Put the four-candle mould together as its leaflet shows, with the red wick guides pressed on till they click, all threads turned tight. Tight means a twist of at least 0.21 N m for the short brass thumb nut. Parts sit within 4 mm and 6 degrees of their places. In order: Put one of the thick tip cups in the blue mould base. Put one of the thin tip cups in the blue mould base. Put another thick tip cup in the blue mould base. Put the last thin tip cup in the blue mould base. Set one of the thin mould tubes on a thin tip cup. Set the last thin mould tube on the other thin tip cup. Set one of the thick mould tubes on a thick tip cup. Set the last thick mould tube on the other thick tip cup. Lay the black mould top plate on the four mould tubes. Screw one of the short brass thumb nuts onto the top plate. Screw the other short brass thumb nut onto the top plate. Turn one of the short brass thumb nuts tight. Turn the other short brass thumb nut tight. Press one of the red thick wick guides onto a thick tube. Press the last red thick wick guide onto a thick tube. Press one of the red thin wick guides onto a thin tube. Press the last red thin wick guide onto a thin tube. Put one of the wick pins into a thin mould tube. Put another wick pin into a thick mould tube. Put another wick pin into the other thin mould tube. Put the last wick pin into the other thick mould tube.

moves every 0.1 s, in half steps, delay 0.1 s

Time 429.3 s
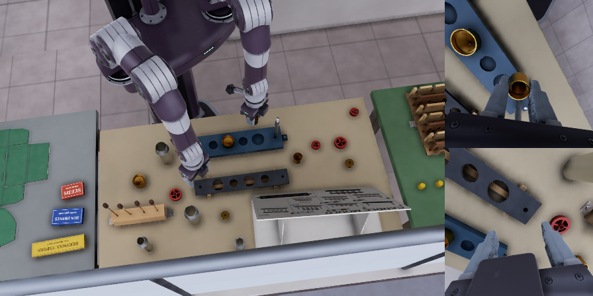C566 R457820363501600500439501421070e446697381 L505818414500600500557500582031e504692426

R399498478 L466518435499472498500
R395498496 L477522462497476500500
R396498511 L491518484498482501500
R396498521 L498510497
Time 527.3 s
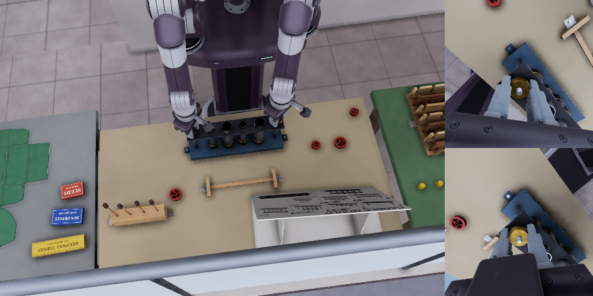C566 R455803398501600499553500585027e452683427 L525803407499600500423499436027e533682434

R497500502502610503500 L504498502499608498500
R497500502502586503500 L504498502499586498500
R498498504501540502500 L503498500499540498500
hold
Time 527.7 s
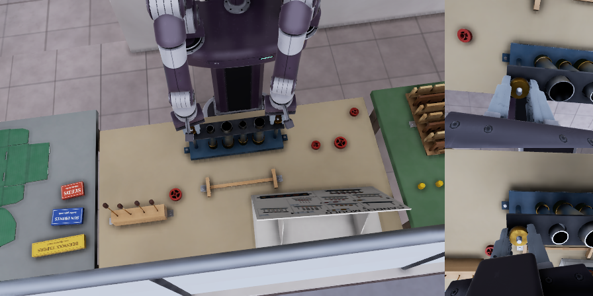C566 R455803398500600500595500531027e453683427 L526803407500600501400500499027e533682434

hold
R498498504501500502513 L503498500497500500513
hold
hold
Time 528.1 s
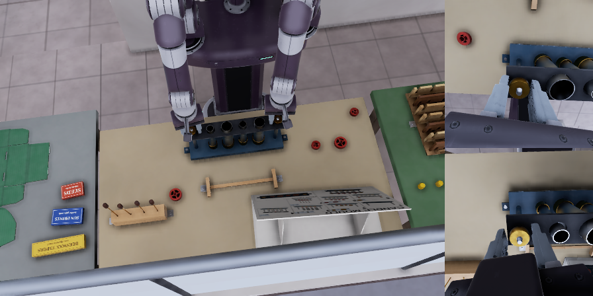C566 R455803398500600500596500529040e453683427 L526803407499600500400499500040e533682434

hold
R501500502500492500500 L500498503500492500500
R501500502499454498500 L500498503500454500500
R500498503499412498500 L501498502500412500500
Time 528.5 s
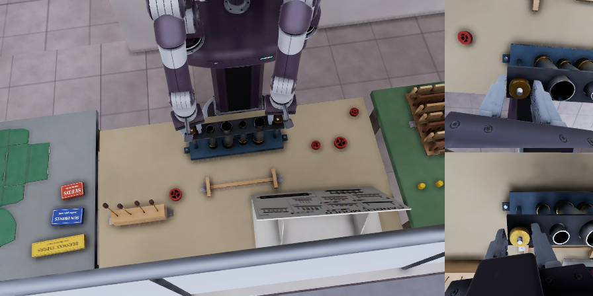C566 R455803398500600500593500536040e453683427 L526803407500600500400500493040e533682434

R500498503500392500500 L501498502500392500500
R500498503500388500500 L501498502500388500500
R501498502500390500500 L501500502500390500500
R501498502500390497500 L500500503500390500500
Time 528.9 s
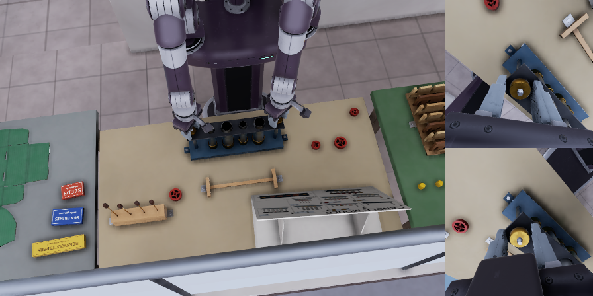C566 R455803398500600500539500592040e453683427 L526803407500600500435499424040e533682434

R501498502500390497500 L500498503500390500500
R498498501500390500500 L500498500500388500500
R500498503500390500500 L501498502500390500500
R501500502502390499500 L501498502500392500500
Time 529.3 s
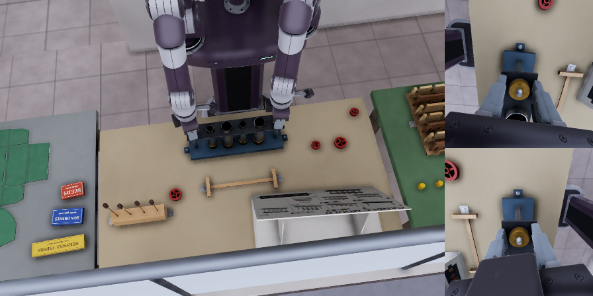C566 R455803398500600500459500591040e453683427 L526803407500600499512499401040e533682434

R501500502500390500500 L500498503500390500500
R501498502499390498500 L500500503500388500500
R500498503500390497500 L500500503500388500500
R500498503500390500500 L501498502500390500500
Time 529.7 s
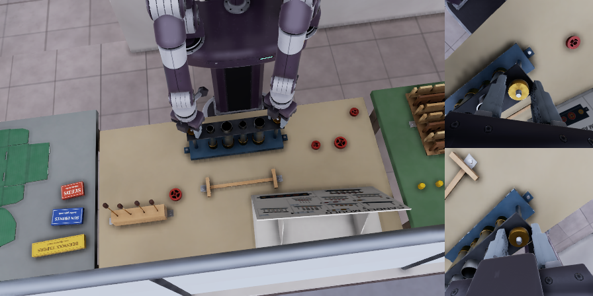C566 R455803398500600500405500531040e453683427 L526803407500600499582500443040e533682434

R500498503500388500500 L501498502500390500500
R501498502500388500500 L501498502500390500500
R501498502500390500500 L500498503500390500500
R501498502500390500500 L500500503500390500500
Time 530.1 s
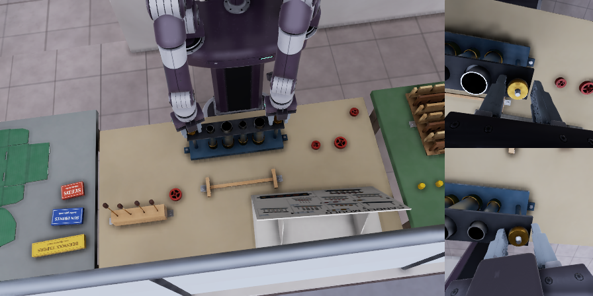C566 R455803398500600501413500450040e453683427 L526803407500600500598500522040e533682434

R500498503502390499500 L500500503497388500500
R500500503502392499500 L501498502497390500500
R500500503499388498500 L500498503500390500500
R501498502499390498500 L500498503501390502500
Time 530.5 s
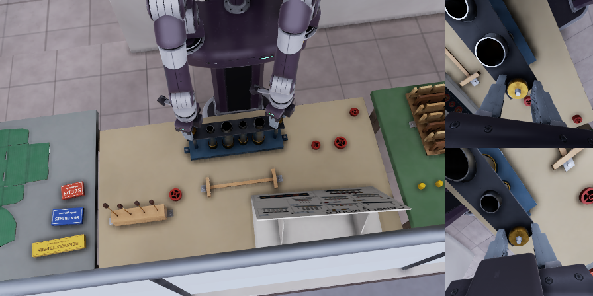C566 R455803398499600501479501402040e453683426 L526803407501600499549500587040e533682435

R501498502500390500500 L501498502500388500500
R500498503500390500500 L501498502499392498500
R500498503499388498500 L500500503498390501500
R500498500499398498500 L500500503498396501500
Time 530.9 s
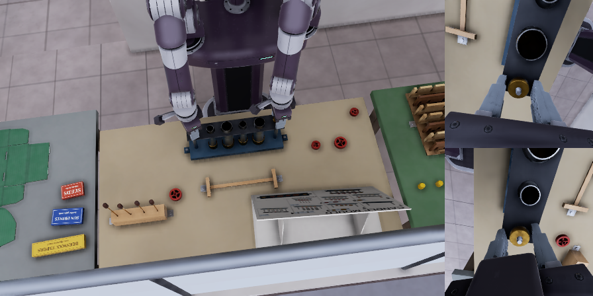C566 R455803398499600500559501419040e453683426 L526803407501600500469500595040e533683434

R500498500500438500500 L501498502500438500500
R501498502500476500500 L501498502500478500500
hold
hold
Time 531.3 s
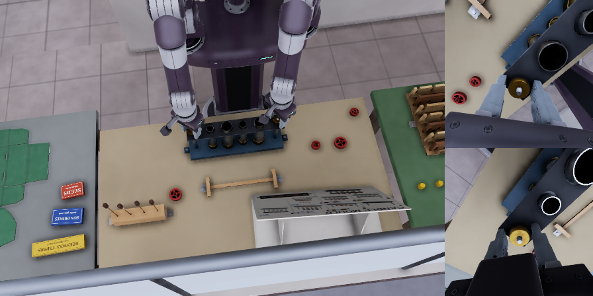C566 R455803398500600500585500448040e453683426 L526803407500600500435500576040e533683434

hold
hold
R500498503500500500460 L500498500500500500460
hold
hold
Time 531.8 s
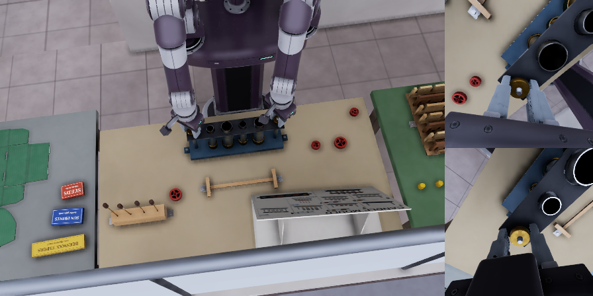C566 R455803397500600500585500447027e453683426 L526803407500600500435500576027e533683434

hold
R501498504500526500500 L500498503500524500500
R501500504500570500500 L500498503500568500500
R501500504500600500500 L500498503500600500500
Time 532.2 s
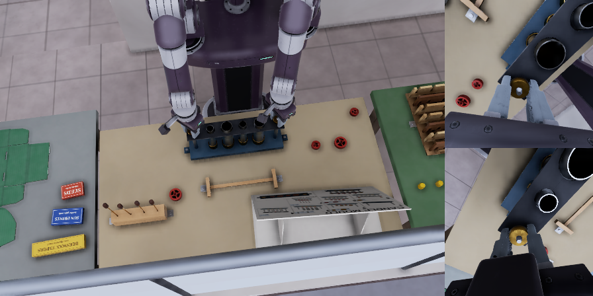C566 R455803398500600500577500436027e453683426 L526803407500600500446500584027e533683435

R501500504501610502500 L500498503500610500500
R501500504501612502500 L500498503500612500500
R500500503501614502500 L500498503500614500500
R501498502501614502500 L499498506500614500500
